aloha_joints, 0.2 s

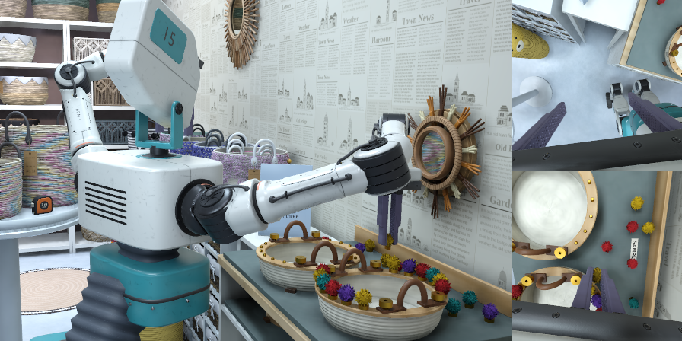R joints 129 58 -114 93 -70 99 154, 456 -355 941, 1 0 -100, 84 -54 1, 15. L joints -3 143 36 87 -33 111 -152, 327 296 1156, 0 0 -100, 0 -100 0, 128. Torso joints 215. Base. Camera -646 -1027 1274, 70 70 -14, 71 -70 2
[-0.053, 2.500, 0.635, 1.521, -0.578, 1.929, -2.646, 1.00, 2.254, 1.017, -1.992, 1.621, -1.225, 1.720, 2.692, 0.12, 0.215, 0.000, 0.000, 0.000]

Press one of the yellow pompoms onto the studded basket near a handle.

[-0.053, 2.500, 0.635, 1.522, -0.579, 1.929, -2.646, 1.00, 2.307, 1.031, -1.929, 1.772, -1.156, 1.774, 2.656, 0.00, 0.215, 0.000, 0.000, 0.000]
